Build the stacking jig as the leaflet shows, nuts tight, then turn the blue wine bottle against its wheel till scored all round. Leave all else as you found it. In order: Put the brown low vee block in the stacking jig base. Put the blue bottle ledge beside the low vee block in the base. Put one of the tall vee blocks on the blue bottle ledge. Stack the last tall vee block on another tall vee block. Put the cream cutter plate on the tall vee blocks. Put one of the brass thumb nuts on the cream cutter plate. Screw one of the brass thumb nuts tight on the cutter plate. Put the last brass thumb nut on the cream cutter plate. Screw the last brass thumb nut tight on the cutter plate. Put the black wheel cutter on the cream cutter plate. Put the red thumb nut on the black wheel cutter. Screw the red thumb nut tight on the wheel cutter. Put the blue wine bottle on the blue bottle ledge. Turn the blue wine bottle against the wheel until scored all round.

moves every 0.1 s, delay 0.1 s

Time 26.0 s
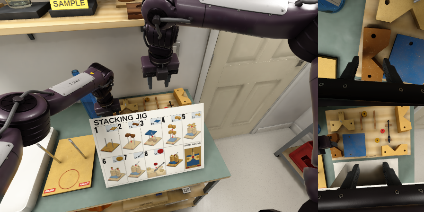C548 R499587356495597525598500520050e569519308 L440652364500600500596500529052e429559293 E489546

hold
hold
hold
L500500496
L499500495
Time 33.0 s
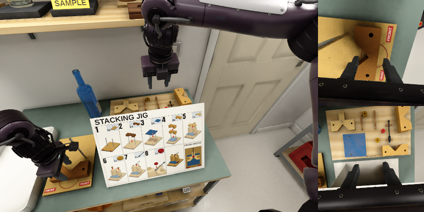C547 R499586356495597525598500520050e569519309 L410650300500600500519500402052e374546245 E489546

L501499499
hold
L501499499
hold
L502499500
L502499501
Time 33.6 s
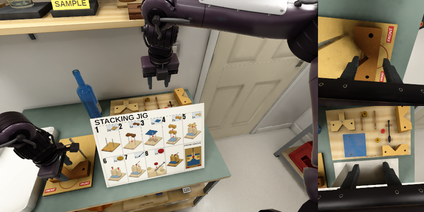C547 R499587356495597525598500520050e569520309 L409651300500600500519500402052e374547245 E489546

L502499501
hold
hold
L500504496500500501500
L499509494e500509501
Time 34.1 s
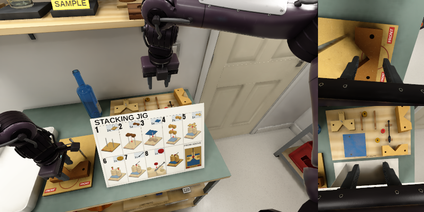C547 R499587356495597525598500520050e569520309 L410650301500600500519500402052e374547245 E489546

L500512496e500510502
L501511498e501509504
L501506499
hold
hold
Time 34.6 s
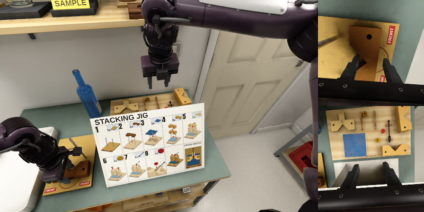C547 R499586356495597525598500520050e569519309 L409656299500600500519500402052e374550245 E489546

hold
L501499499500500500468
hold
hold
hold
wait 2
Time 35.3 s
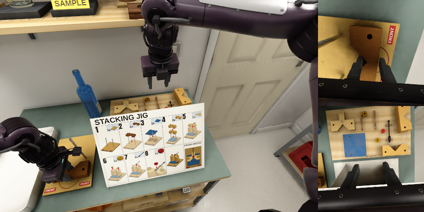C547 R499586356495597525598500520050e569519309 L409656299500600500519500402032e374550245 E489546

hold
hold
L501493500
L501481500
L504470496500508500500
L509464490500521500500
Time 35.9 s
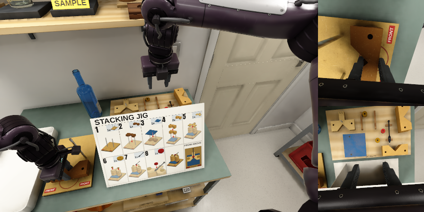C547 R499586356495597525598500520050e569519309 L409652299500600500519500402031e373549244 E489546

L513472484500535501500
L517490479500545501500e499495496
L518501478500550500500e500497498
L518503479500552500500e500499499
L515497485500551500500e500498500
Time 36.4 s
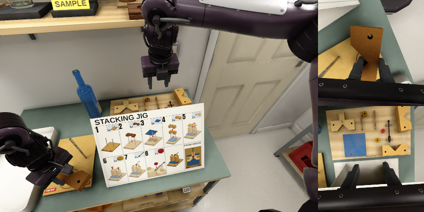C547 R499586356495597525598500520050e569520309 L416643291499600500453500412031e372546239 E489546

L511488492500551500500e501494501
L506476502500552500500e501490501
L501464512499552500500e503486505
L498456520499552500500e505482508
L496453525500552500500e508473509
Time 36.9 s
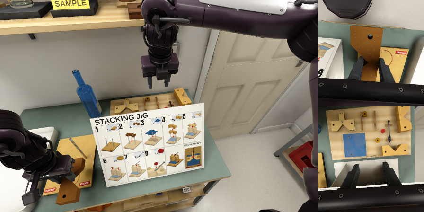C547 R499586356495597525598500520050e569520309 L420634290500600501400500491031e372542239 E489546

L496453528500552500500e512465511
L496455528500552500500e516462513
L497458528500552500500e516468514
L497461529500552500500e519467514
L487476528500543500500e517475513
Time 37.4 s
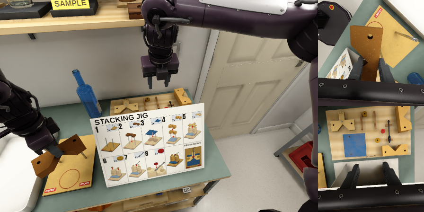C547 R499587356495597525598500520050e569520309 L418609305501600500438500579031e378525243 E489546

L469498527501527500500e509492511
L465514520500513500500
L477519510500505500500
L490515502e497511506
hold
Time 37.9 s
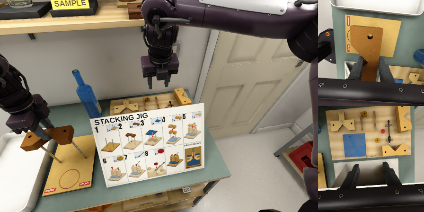C548 R499587356495597525598500520050e570520309 L405609317501600499480501598031e383521248 E489546

L502500498
hold
hold
L500502501500501501500
L499504501
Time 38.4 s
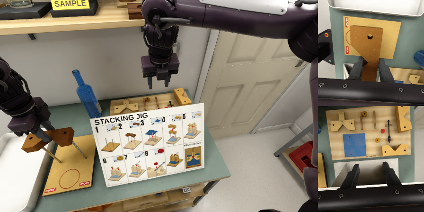C547 R499586356495597525598500520050e569520309 L404611317501600500480500598031e381523248 E489546

L500505501500501501500
L500505500
L501504499
L502502499
hold
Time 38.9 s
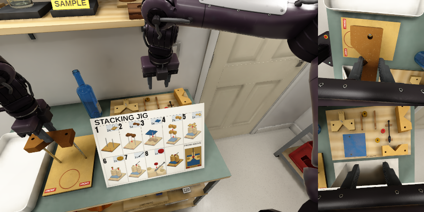C547 R499587356495597525598500520050e569520309 L404614318499600500481500598031e382524250 E489546

L501500500
L500501499
hold
L501500498
L502500498
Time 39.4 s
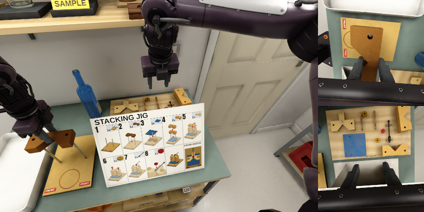C547 R499587356495597525598500520050e569520309 L403615318499600500481500598031e382524250 E489546

L502502498
L502505499
L502507500
L503506500
L501503500
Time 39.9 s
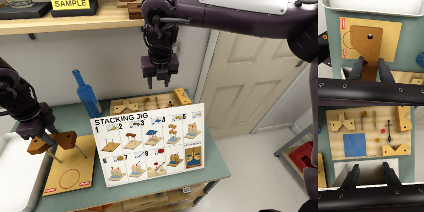C547 R499587356495597525598500520050e570520309 L404618318499600500481500598031e382525251 E489546

L500501499
L501501498
L502501498
L502501499
L501502500
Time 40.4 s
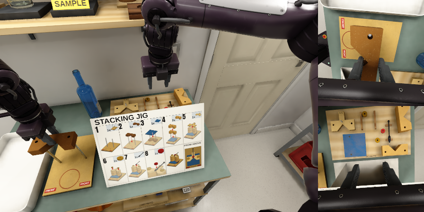C547 R499587356495597525598500520050e569520309 L404618318500600500481500598031e381526251 E489546

L501504500
L501506499
hold
hold
L501502499
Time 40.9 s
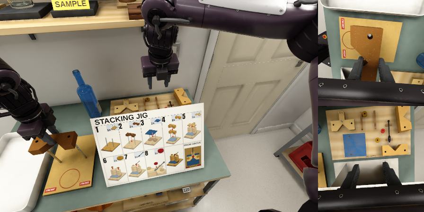C547 R499587356495597525598500520050e569520310 L403619319500600500481500598031e381526252 E489546

L501498499
L502496499
L502495500
hold
L503497500
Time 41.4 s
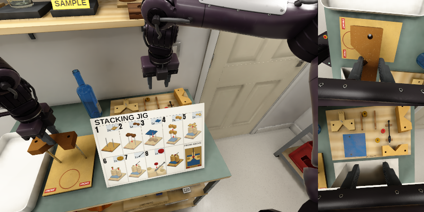C547 R499587356495597525598500520050e570520309 L404618318500600500481500598031e382525251 E489546

L503499500
L504501500
L502502500
L501501500
L502500499
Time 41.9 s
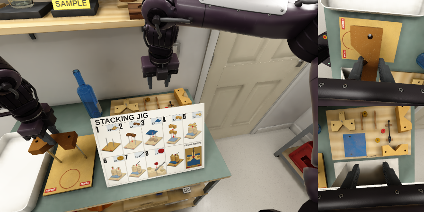C547 R499587356495597525598500520050e570520309 L404618318499600500481500598031e382526251 E489546

L503501498
L503501500
L502502501
L502504501
L502506500
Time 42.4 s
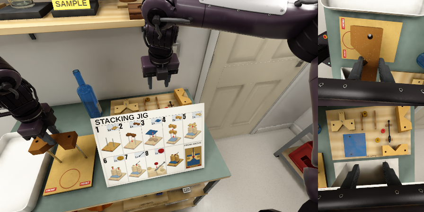C547 R499587356495597525598500520050e570520309 L404618319500600500481500598031e382526252 E489546

hold
hold
L502502499
L502498499
L502496499
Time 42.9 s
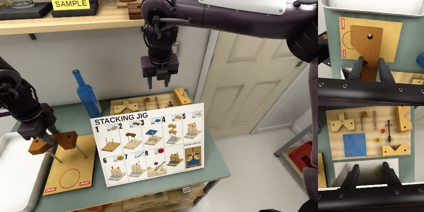C547 R499587356495597525598500520050e569520309 L404618319500600500481500598031e382526252 E489546

L501495499
hold
hold
L502500499
L503502499
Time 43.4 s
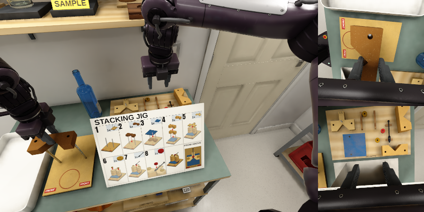C547 R499586356495597525598500520050e569520309 L404618318499600500481500598031e381526251 E489546

L501502499
L500501499
L501500498
L502500498
L502501499
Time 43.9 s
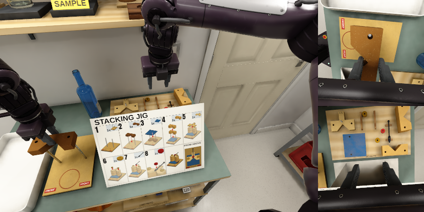C547 R499587356495597525598500520050e569520309 L403619318499600500481500598031e381526251 E489546

L501501501
L501502500
L501502499
L501501499
hold
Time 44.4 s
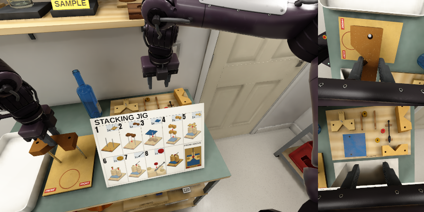C547 R499587356495597525598500520050e569520309 L404620318499600500481500598031e381527251 E489546

hold
L501507499
L502515499
L501525499e498516508
L501531499e497523509
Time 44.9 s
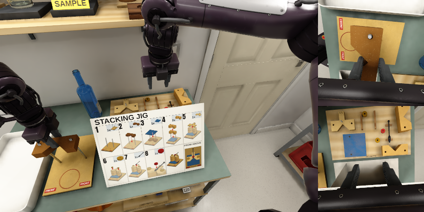C547 R499587356495597525598500520050e569520309 L404625318499600500481500598031e381528252 E489546

L501534499e497525509
L501534499
L501534499e500521509
L502533499e500522508
L501532499e502518509
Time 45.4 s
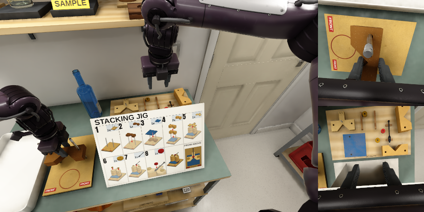C547 R499587356495597525598500520050e569519309 L404645318499600500481500598031e379540256 E489546

L501527499
L501518499
L502508499
L502502499
hold
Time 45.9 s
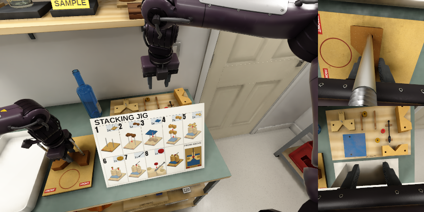C547 R499586356495597525598500520050e570519309 L404656318499600500481500598031e380547259 E489546

hold
hold
R503511498500500500480e500501501 L501499499500501500514
R504525497500498500500e501501500
R502540498500491499500e499502501 L501499499500500500500
R498548500499483497500e494509506 L501497499
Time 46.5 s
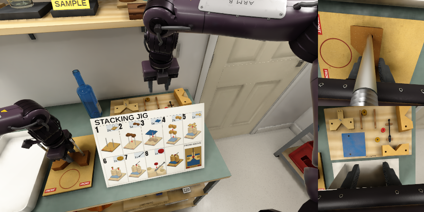C547 R499592356495597525598499521046e570520309 L404656318499600500482500598031e380547259 E489546

R490546506499471495500e485514510 L501487500
R483540511499461494500e478518512 L501474500
R479533513500457494500 L501458499
R478528514500455495500 L501446498
R480525513501454496500 L501441498
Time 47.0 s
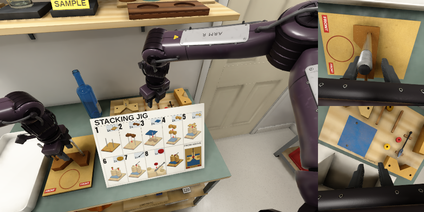C548 R492616360492598519569492572030e562526313 L404645318500600500482500598045e379542255 E489546

R484524511502455496500e472509503 L501444501500497500500
R488524510502455497500e474508502 L503461515500487498500
R491523510502454498500e480516504 L506482529499475496500
R495523508503455499500e488520505 L512506540498467494500
R499524506503455499500e492523505 L519524544499464494500
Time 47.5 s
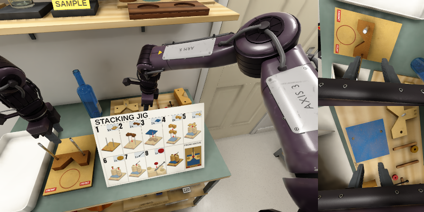C547 R483629367485598511489488599030e549532316 L405622325503600501463500593045e381535257 E489546

R502522505504454500500e495521504 L530527539499467494500
R504521502505454501500e497522504 L541523533499471495500
R505520501506455501500e496522503 L547519528498474496500
R506521501506455502500e494523502 L550518527498475496500
R506522501506455503500e495522502 L550518527498476495500
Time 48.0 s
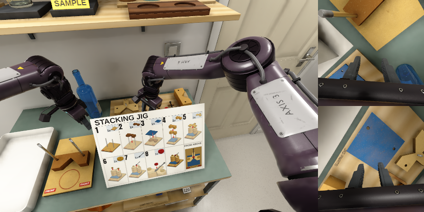C548 R484642369480598503418482555030e548542317 L422634345513599501418510556045e394544275 E489546

R505521502506457504500e493522501 L550518528498477495500
R504517501505464503500e491521500 L550518527497477496500
R503511501504474502500 L548517525497476496500
R502505499503487501500 L540516520496472494500
R501500498501496501500 L529515515495470494500
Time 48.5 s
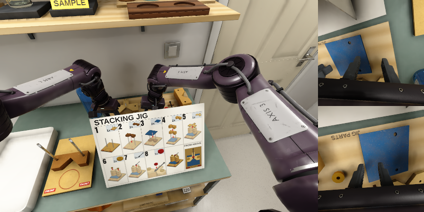C548 R485653371475597495404475487030e546551317 L448645361520598503403520513045e415555289 E489546

L515515507496481496500
L505514501499494498500
L499509498
hold
hold
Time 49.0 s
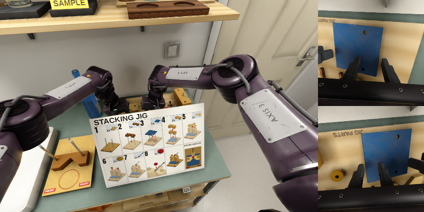C548 R485653371474597495405474483030e546551317 L456652366526597504405526484045e426563292 E489546

hold
hold
hold
R501499498 L500499496
R501499497 L499499495
R501498497
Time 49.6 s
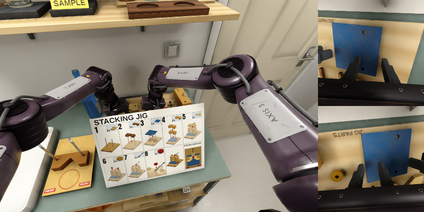C548 R485653371474597495405474483030e546551317 L456652366526597504405526484045e425563292 E489546

L500499496
R501499498
hold
L501500497500499500485
hold
L500499497
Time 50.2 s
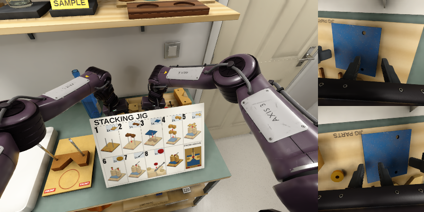C548 R486653370474597495405474483030e546551317 L456653365526597504405526483045e424563292 E489546

hold
hold
hold
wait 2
R500501498 L500501497
R500506499 L500507497
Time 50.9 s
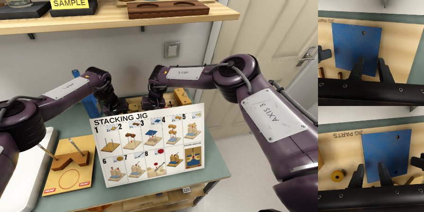C548 R486653370474597495405474483030e546551317 L456653365526597504405526483030e424563292 E489546

R499512499 L501513497
R499517499e489521497 L501517497
R500517499e489521497 L500517497
R500512498e490515498 L500513497
R500506498501500500500 L500506497501500501500
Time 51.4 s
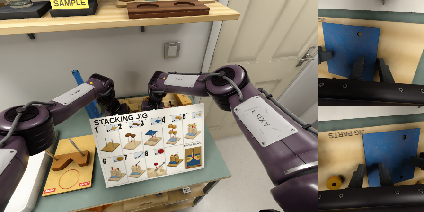C548 R485661371475597495405474483030e543558317 L456661365526597504405526483030e428567292 E489546

hold
R501500498 L500500496500500500500
hold
hold
R499500498 L503500497
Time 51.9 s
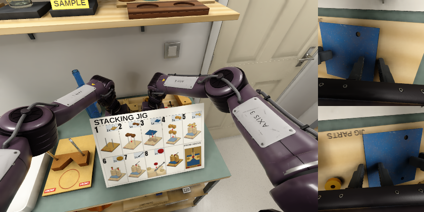C548 R485662371474597496405474483030e543559317 L456662366525597504405525483030e429568292 E489546

R496500497 L505500497
R494500497 L507500498
R493500497 L507500498
L506500498
R497498498 L505499497
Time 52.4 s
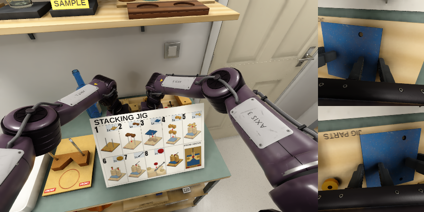C547 R483662371475597496405475483031e541559317 L457662366524597504405524483031e431568293 E489546

R497490498 L505491497
R497479497 L505479497
R497465496 L505465495
R497456492 L505455492
R497452487 L505452487
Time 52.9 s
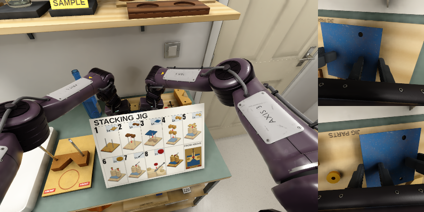C548 R484651370476597496405475483031e544554317 L457652365524597504405524483031e426563291 E489546

R498452482 L506453482
R499454477 L506454477e474475492
R499457474 L507456475e477470490
R499465477 L507465478e484473491
R499474482 L506474483e492481494
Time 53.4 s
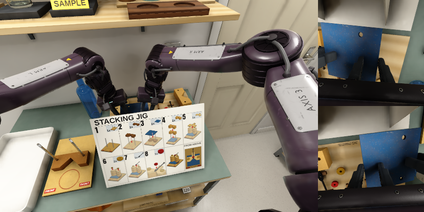C548 R484628360476597496405475483031e557538316 L458629355524597505405524483031e410550287 E489546

R498486490 L505486490e498493498
R497494497
hold
R497498498
hold
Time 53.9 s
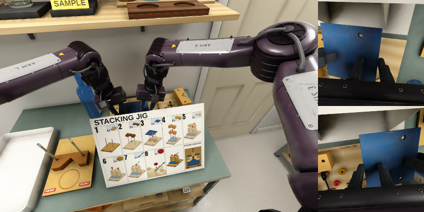C548 R485624357476597496405475483031e560534315 L459624352524597504405524483031e407544284 E489546

hold
hold
hold
hold
B500504500
L504498499 B500512500
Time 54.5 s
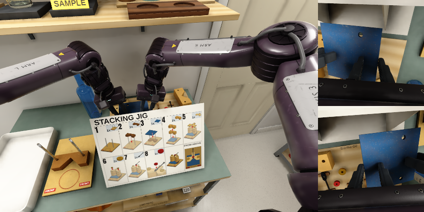C548 R485624357476597496405475483031e560534315 L459624352524597504405524483031e407544285 E489546

B500523500
B500533499
B500542499
B500550500
B499555500
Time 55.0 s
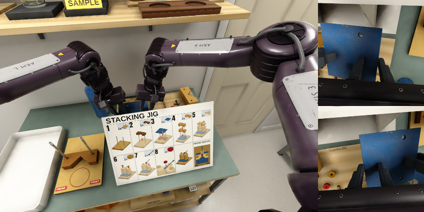C548 R484624357475597496405475483031e558534315 L458624352524597504405524483031e405544284 E489546

B499558499
B500559499
B500559499
B500556499
B500551500
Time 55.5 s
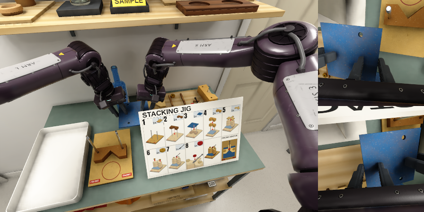C548 R485623357476597496405475483031e560534315 L459624352524597504405524483031e407544285 E489546

B500544500
B499536499
B499527499
B500516500
hold
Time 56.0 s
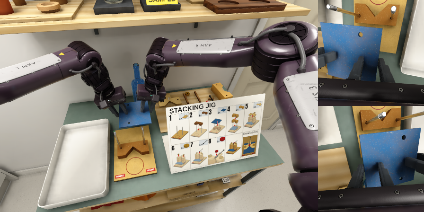C548 R486624357476597496405476483031e562534315 L460624352524597504405525483031e408544285 E489546

hold
hold
hold
hold
hold
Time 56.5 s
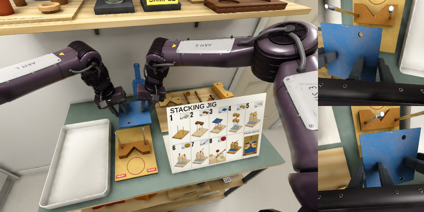C548 R485624357475597496405475483031e559534315 L459624352524597504405524483031e406544284 E489546

hold
hold
hold
R497490495500501501500 L504490497500501499500e502492500
R497481491500503501500 L503480494501503499500e501484498
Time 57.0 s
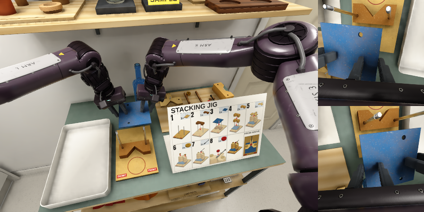C548 R485624357476597496405475483031e560534315 L459624352524597504405524483031e407544285 E489546

R497473483500507502500 L503473490501508499500e502479497
R497472475500512502500 L503472486500513499500e503476496
R497480470500517501500 L505480485500518498500e505481498
R498490466500521501500 L506490485500521498500
R497496465500523502500 L507497485500523499500
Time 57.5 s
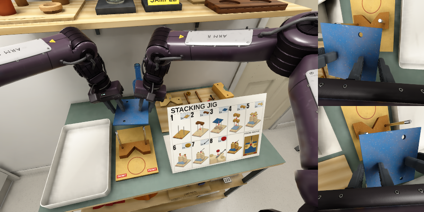C547 R485613348476597500403476500031e567530313 L458613348524597500403524500031e406534282 E489546

R496497466500523502500 L508497485500524499500
R495496467500523501500 L509497484500524498500e511488502
R494496468500523501500 L509497484500524498500e513484501
R493496470501523502500 L509497485500524499500
R492497473501523502500 L510498487500523499500
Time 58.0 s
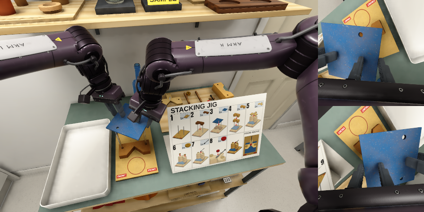C548 R484612330478597511412476541031e571530312 L460612340522597490412524541031e410527282 E489546

R491498478500523502500e483493501 L510499490499523499500
R490498482500523501500e480485499 L511499493499524499500
R490498486501523501500e476483497 L511499494499524498500
R489498488502523501500e474482496 L511500494499523498500
R489498489502523501500e473484495 L511500494499523499500
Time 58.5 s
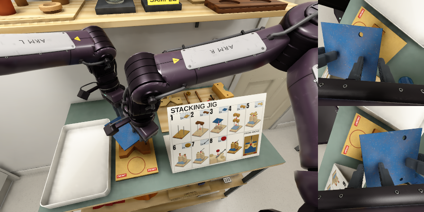C548 R481612318485597519437476574031e562525312 L464611338516597481437524574032e419522284 E489546

R489498490501523502500e473484493 L512499494499524499500
R489498492501524501500e472485492 L512500493499524499500
R490499494502522501500e472486491 L511500493499522500500
R492502496502516501500e480492494 L508503492498516500500e518503505
R495504499501510501500e489500498 L506506493498509499500
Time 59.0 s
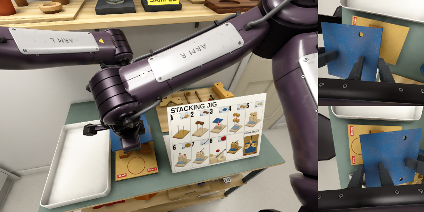C547 R476612311494597524474476593031e546517308 L469612337506597477474524594031e432519286 E489546

hold
R499500503
L501500495499501500500
hold
R500499502
